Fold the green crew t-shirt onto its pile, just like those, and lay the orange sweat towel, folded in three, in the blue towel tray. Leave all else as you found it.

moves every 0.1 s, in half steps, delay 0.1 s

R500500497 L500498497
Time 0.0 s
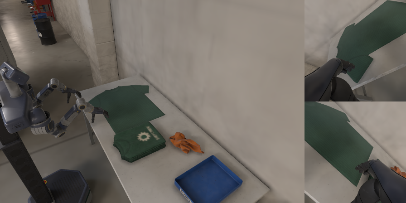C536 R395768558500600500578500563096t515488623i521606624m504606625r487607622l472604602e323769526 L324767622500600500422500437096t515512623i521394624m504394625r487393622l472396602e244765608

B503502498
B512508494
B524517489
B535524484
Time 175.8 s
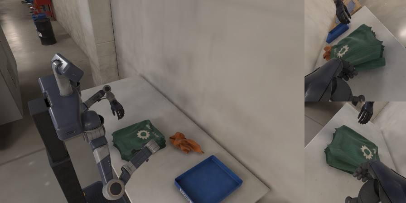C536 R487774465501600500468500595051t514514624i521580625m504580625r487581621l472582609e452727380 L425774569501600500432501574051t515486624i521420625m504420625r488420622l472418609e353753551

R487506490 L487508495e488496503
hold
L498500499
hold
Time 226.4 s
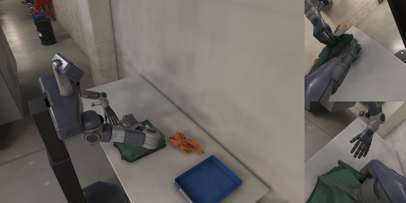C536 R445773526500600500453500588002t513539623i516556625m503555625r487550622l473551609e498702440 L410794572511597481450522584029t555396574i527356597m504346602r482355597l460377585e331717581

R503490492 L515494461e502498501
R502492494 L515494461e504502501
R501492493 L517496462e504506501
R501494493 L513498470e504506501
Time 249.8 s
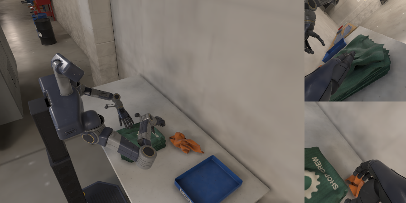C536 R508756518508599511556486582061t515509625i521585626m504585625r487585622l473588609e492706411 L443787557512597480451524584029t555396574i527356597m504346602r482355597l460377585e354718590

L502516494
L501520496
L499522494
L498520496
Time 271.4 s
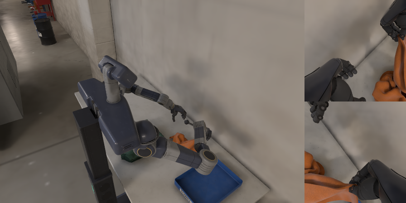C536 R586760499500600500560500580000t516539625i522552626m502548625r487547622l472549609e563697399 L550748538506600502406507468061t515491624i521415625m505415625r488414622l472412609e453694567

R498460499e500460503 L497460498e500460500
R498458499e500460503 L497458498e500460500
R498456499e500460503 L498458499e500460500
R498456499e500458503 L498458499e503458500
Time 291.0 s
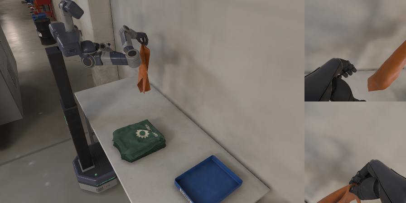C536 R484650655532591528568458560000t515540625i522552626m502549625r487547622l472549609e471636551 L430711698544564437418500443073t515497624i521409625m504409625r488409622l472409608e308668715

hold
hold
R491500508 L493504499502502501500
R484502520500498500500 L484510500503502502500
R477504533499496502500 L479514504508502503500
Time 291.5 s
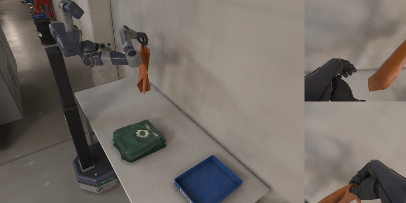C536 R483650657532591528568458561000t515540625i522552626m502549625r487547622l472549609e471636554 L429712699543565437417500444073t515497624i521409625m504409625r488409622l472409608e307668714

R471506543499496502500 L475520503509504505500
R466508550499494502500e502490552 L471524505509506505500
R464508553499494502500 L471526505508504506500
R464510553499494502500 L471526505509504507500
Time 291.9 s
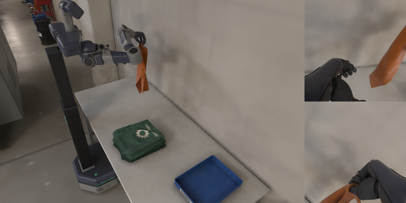C536 R476652669529592528566460564000t515540625i522552626m502549625r487547622l472549609e472635565 L423718700538571440416501446073t515497624i521409625m504409625r488409622l472409608e304669712

R465512551500494500500 L472528503511506506500
R466512550500494500500e495502552 L473528505511506506500
R465514548499496502500e492496552 L475528503511506506500
R465514548499496502500e490500555 L475530503511504506500
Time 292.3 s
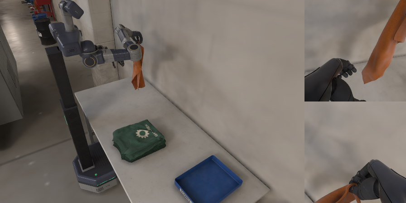C536 R469655679527592528563461567000t515540625i522552626m502549625r487547622l472549609e470635578 L418724702533576444414501450073t515497624i521409625m504409625r488409622l472409608e301669710

R465514551499494502500e488506554 L475530503509504507500
R465514551500494503500e485506555 L476530502511506509500
R463516550500494503500e483504550 L476532502514506508500
R462518552500496500500 L476534502517506508500
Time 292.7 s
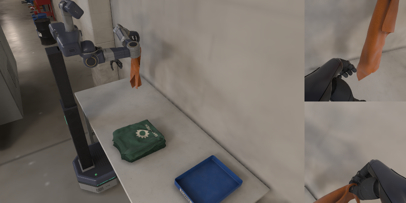C536 R461658691524593528561463570000t515540625i522552626m502549625r487547622l472549609e467635590 L412731703527582449412500453073t515497624i521409625m504409625r488409622l472409608e300668710

R458516556500496500500 L476534502519506508500e505486509
R455516561499496502500 L476534502519506508500e505484509
R455520561499496502500 L479538501519506508500
R457522558500496500500 L479538501521506509500
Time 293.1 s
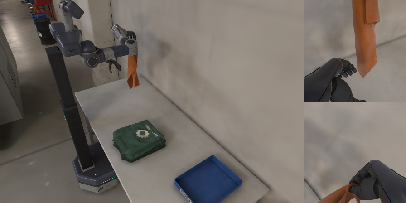C536 R451664707523594527559465572000t516540625i522552626m502549625r487547622l472549609e460637603 L406741705519591462409501458073t515497624i521409625m504409625r488409622l472409608e300666711

R461524553500496500500 L480536500520506510500
R467526543500496500500e470512542 L484534498520506510500
R474528530500496500500e475512531 L487534495521508509500
R486534515500496503500e486514517 L492530491519508508500
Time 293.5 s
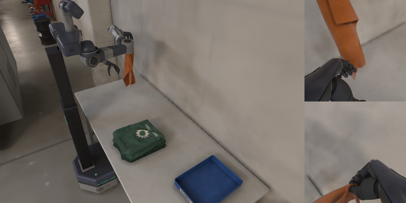C536 R444670717522594527557465574000t516540625i522552626m502549625r487547622l472549609e454639613 L402749706510596475407500463073t515497624i521409625m504409625r488409622l472409608e300670708

R496544499498498503500e499518504 L495526491515506507500
R504550485498500503500 L500520490513504505500
R506560477498500503500 L501518488512504504500
R509560472498500503500 L503514487510504503500
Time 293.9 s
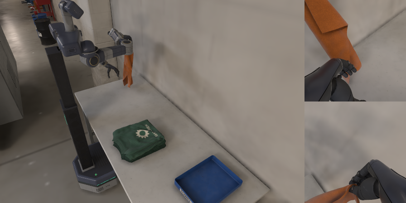C536 R444681716519595525557468575000t516540625i522552626m502548625r487547622l472549609e455645611 L402754705505599485406500466073t515497624i521409625m504409625r488409622l472409608e300678703

R513554467498502503500 L503510487508502503500
R514550463498502503500e517522475 L503508487508502503500e507518491
R516548460496504502500 L503508487509500502500e508514496
R520546458496504502500 L505508487507500501500e508514496
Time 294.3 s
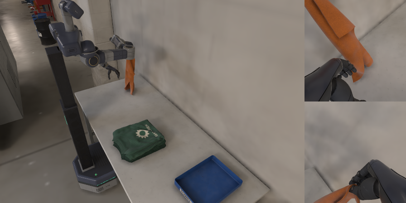C536 R447693709518596522560471575000t516540625i522552626m502548625r487547622l472549609e458651606 L403757703503600491405500468073t515497624i521409625m504409625r488409622l472409608e301683701

R523544454498504503500 L505506487506500502500e511516496
R524544453 L505504487508500503500e511514496
R524544453496502502500 L507504485508500503500e511512499
R524544453496504502500 L507502485506500502500e511512499
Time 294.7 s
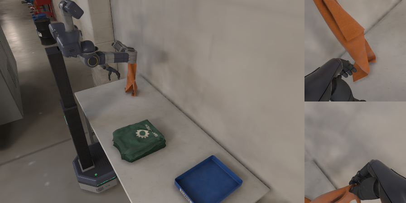C536 R453703699517597520562474574000t516540625i522552626m502548625r487547622l472549609e462656597 L404758700501600496405500468073t515497624i521409625m504409625r488409622l472409608e303686700

R523544452498504503500 L505502487506500502500e510510500
R521544453498504503500 L505500487506500502500e512506504
R520546458 L507498488e512504507
R522546459496502502500 L507498488e513502510
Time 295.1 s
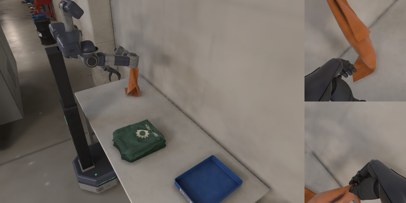C536 R458714690516597518564476573000t516540625i522552626m502548625r487547622l472549609e465661589 L406759698500600500405500468073t515497624i521409625m504409625r488409622l472409608e305687700

R520546458496502502500 L506500489e511500511
R520546458498502503500 L506500489e511502506
R522546456498502503500 L506498489e509506502
R522546456498504503500 L507498491e508508499
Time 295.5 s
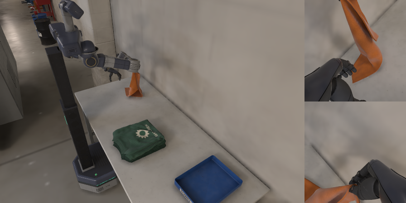C536 R462723682514598516566479573000t515540625i522552626m502548625r487547622l472549609e466666580 L407759697500600499405500468073t515497624i521409625m504409625r488409622l472409608e307688701

R520548458 L507498491e510508497
R522548459496502502500 L507498491e510508497
R522546459496502502500 L509500489e511510499
R522546459498502503500 L509500489e511510499
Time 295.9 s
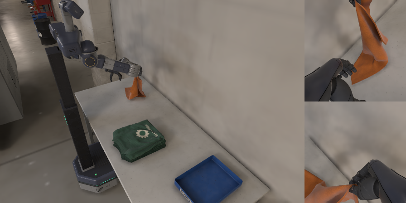C536 R468735672512598513567482572000t515540625i522552626m502548625r487547622l472549609e466670573 L409759695500600500405500468073t515497624i521409625m504409625r488409622l472409608e309690701

R520546458498504503500 L509498489e510510497
R520546458 L509498489e510510497
R520546458499502502500 L510498487e512510497
R522548459498502503500 L511498489e512512497
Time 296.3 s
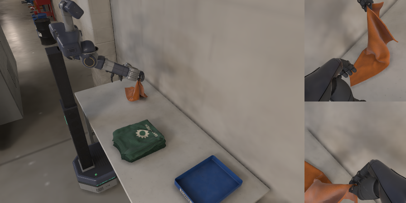C536 R472744664511599511569484571000t515540625i522552626m502548625r487547622l472549609e465674565 L411759693500600500405500468073t515497624i521409625m504409625r488409622l472409608e311692700

R522548459496502502500 L511500489e514512498
R520546458496502502500 L513500487
R520546458498502503500 L514498485
R520546458498502503500 L517498485
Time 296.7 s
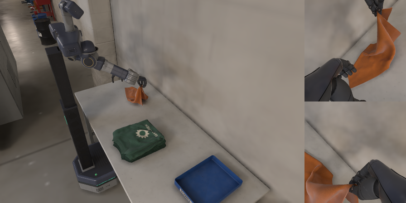C536 R477755656509599509570487570000t515540625i522552626m502548625r487547622l472549609e463677559 L414759691500600500405500467073t515497624i521409625m504409625r488409622l472409608e314694699

R522546459e492510481 L520500485
R522546459498502503500 L521500486
R522546459 L522498484
R520546458498502503500 L522498484
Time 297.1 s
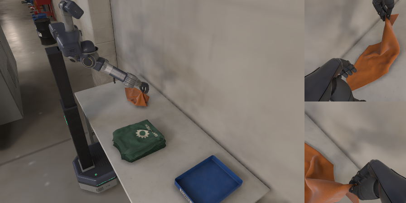C536 R483767646507600507572490569000t515540625i522552626m502548625r487547622l472549609e461680554 L420759687500600500405500467073t515497624i521409625m504409625r488409622l472409608e318698698

R519546459 L525498484
R520544458497502500500 L525500484e526526477
R519544459496502502500 L526500483e525528471
R520542462 L525498484
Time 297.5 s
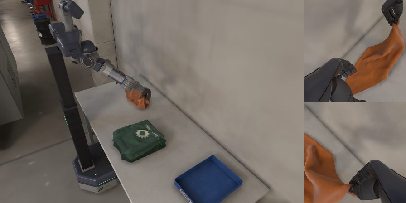C536 R487777637505600505573493568000t515540625i522552626m502548625r487547622l472549609e458684551 L426759684500600500405499467073t515497624i521409625m504409625r488409622l472409608e324703693

R517538465499500502500 L524498486
R512530471499500502500 L519500489
R509520479499502502500 L512500491
R503510490 L505498494
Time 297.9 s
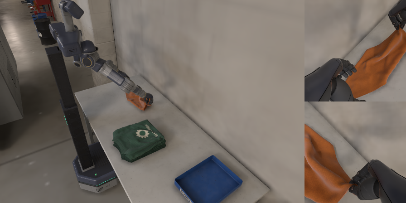C536 R491785631504600504573495568000t515540625i522552626m502548625r487547622l472549609e456686550 L430759682500600500405499468073t515497624i521409625m504409625r488409622l472409608e328705691

hold
R498498499
hold
R498496499 L497498500m500501500l500499500
R493486502e509490502 L490496510
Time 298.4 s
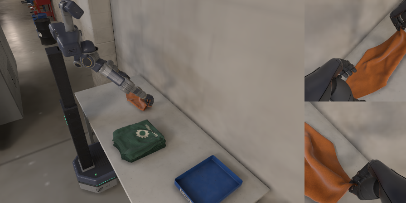C536 R490784630504600504573495568000t515540625i522552626m502548625r487547622l472549609e456686550 L430759682500600500405500468073t515497624i521409625m504409625r488409622l472408608e328705691

R488474506501500498500e509486495 L481494521501498498500t500499500i500501500r500501500
R481462511502500497500e507486488 L474492533501496498500
R477452513502500497500 L466492540501494498500r500501500
R472446516502500497500 L463490544501494498500i500501500m500501500l500501500
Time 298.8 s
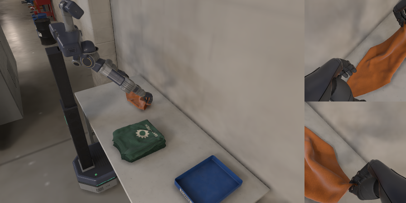C536 R487776633506600505573492568000t515540625i522552626m502548625r487547622l472549609e457683547 L425757690501600501407501464072t515496624i521410625m504409625r488409622l472408608e323702694

R470442519502500497500 L461488546500494497500t500499500r500501500
R470442522502500497500 L463490547500494497500i500501500m500502500
R470446522502500497500e508486499 L466490547501494498500i500501500m501500500r500501500
R469448524504498498500e510486503 L468490544t500499500i500501500m500501500r500501500
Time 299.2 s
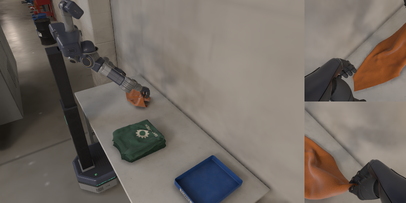C536 R480763638508599507573489568000t515540625i522552626m502549625r487547622l472549609e458681545 L417755700503600501408503460070t515496624i521411625m504411625r488410622l472409608e314696697

R469448527505498497500e508488506 L470490542501494498500i500501500r500501500l500501501
R469450527502500497500 L471490541501494498500t500494500i500503500m500502500r500501500
R468450528502500497500 L473490537501494498500t500499500i500501500m500501500r500501500
R467452530502500497500 L475492539501494498500i500501500m500501500
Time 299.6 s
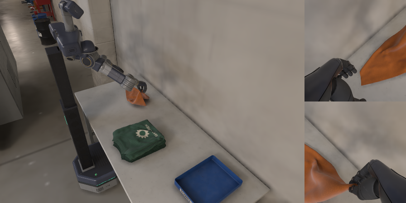C536 R475754644510599510572486568000t515540625i522552626m502549625r487547622l472549609e460679547 L412753708503600502410504457065t515492624i521413625m504412625r488411622l472410609e308691698

R468452531 L478490538501496498500t500501500m500501500r500501500l500501500
R467454533501500498500e512494530 L479490537501496498500
R466454534502500497500e511494534 L482492536500496497500t500499500i500501500r500501500
R464456536e507498536 L484492536501496498500m500501500
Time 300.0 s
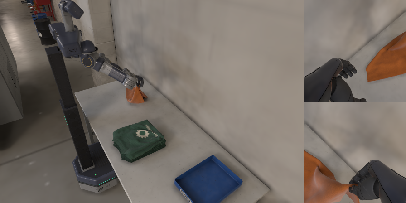C536 R468744651512599511572483567000t515540625i522552626m502549625r487547622l472549609e462678553 L408752717505600502411505454065t515493624i521413625m504413625r488412622l472411609e304686701

R464456536502500497500e505498539 L486490537502494497500r500501500l500501500
R463458537e504500544 L488490534m500501500
R462460539504500498500e504498546 L488492534501496498500t500499500i500501500r500501500
R463464537 L492492529501496498500m500501500
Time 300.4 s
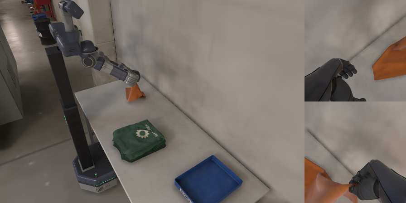C536 R460735660514598513572481567000t515540625i522552626m502549625r487547622l472549609e463678562 L405750725506600503413507451064t515493624i521414625m504414625r488413622l472412609e303682702

R470468532501500498500 L494492523501496498500
R475474526501500498500 L495494519501496498500
R481482518 L497496513
R491490508501500498500 L499496504
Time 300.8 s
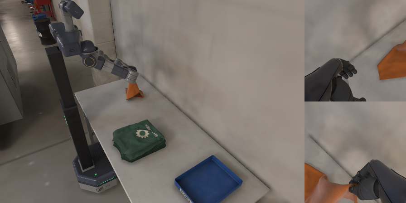C536 R454729666515598514572480567000t515540625i522552626m502549625r487547622l472549609e462678570 L404749730507600504414508449063t515492624i521414625m504414625r488413622l472412609e302681703

R497496500
hold
hold
hold
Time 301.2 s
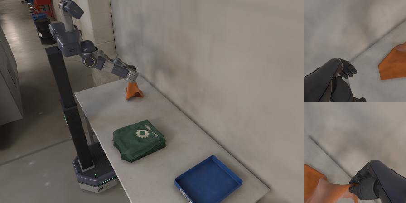C536 R454729667515598514572479567000t515540625i522552626m502549625r487547622l472549609e462678571 L404749730507600504414508449063t515492624i521414625m504414625r488413622l472412609e302681704

hold
hold
L498498496
hold
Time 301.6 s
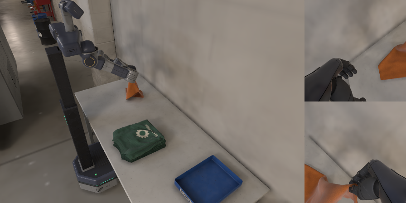C536 R454729667515598514572479567000t515540625i522552626m502549625r487547622l472549609e462678571 L404749730507600504414508449063t515492624i521414625m504414625r488413622l472412609e302681704

hold
hold
hold
hold
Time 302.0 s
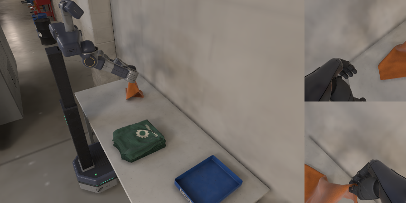C536 R454729667515598514572479567000t515540625i522552626m502549625r487547622l472549609e462678571 L404749730507600504414508449063t515492624i521414625m504414625r488413622l472412609e302681704

hold
hold
B498500500
B492501500
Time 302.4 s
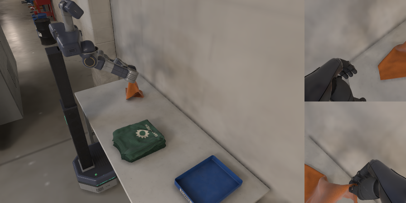C536 R454729667515598514572479567000t515540625i522552626m502549625r487547622l472549609e462678571 L404749730507600504414508449063t515492624i521414625m504414625r488413622l472412609e302681703

L498498496 B483503500
B472505500
B462507500
B453508501
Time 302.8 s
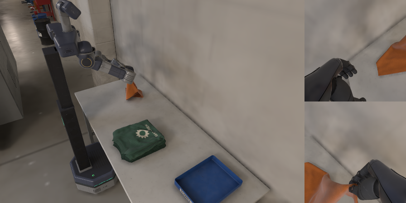C536 R444729663515598514572480566000t515540625i522552626m502549625r487547622l472549609e451678567 L394749726507600504414508449063t515492624i521414625m504414625r488413622l472412609e291680699

B446510501
B441511501
B438511500
B436511500
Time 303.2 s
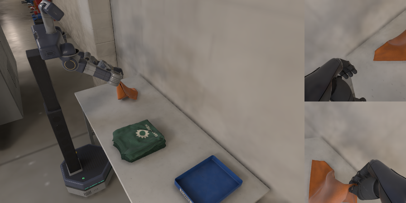C536 R415729653515598514572479567000t515540625i522552626m502549625r487547622l472549609e427678558 L365749716507600504414508449063t515492624i521414625m504414625r488413622l472412609e267681690

B435511501
B436511501
B439510501
B444510500
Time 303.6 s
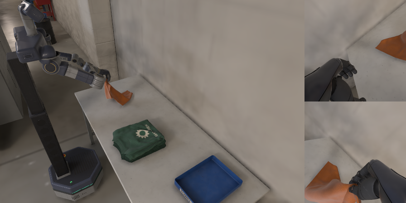C536 R391729644515598514571479567000t515540625i522552626m502549625r487547622l472549609e401678548 L342749707507600504415509449063t515492624i521414625m504414625r488413622l472412609e240681680

B451509500
B458507500
B467505501
B477504500
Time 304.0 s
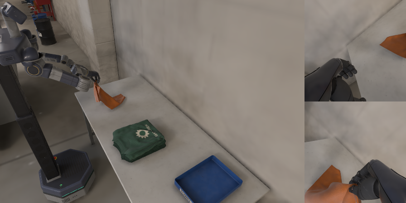C536 R373728638516598514571479567000t515540625i522552626m502549625r487547622l472549609e383678542 L323749701508600504415509449063t515492624i521414625m504414625r488413622l472412609e222681674

B488503500
hold
hold
hold
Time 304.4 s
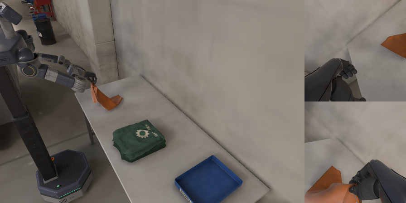C536 R371729637515598514571479567000t515540625i522552626m502549625r487547622l472549609e380678541 L321749700507600504415508449063t515492624i521414625m504414625r488413622l472412609e219681673

hold
hold
hold
hold
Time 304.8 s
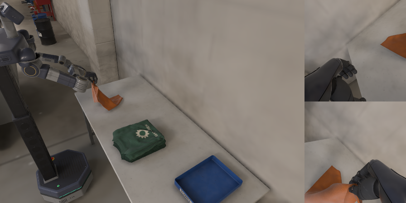C536 R371729637515598514571479567000t515540625i522552626m502549625r487547622l472549609e380678541 L321749700507600504415508449063t515492624i521414625m504414625r488413622l472412609e219681673

hold
hold
hold
hold
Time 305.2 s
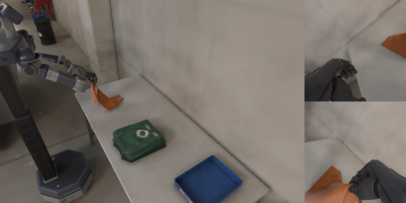C536 R371729637515598514571479567000t515540625i522552626m502549625r487547622l472549609e380678541 L321749700507600504415508449063t515492624i521414625m504414625r488413622l472412609e219681673

hold
hold
hold
hold
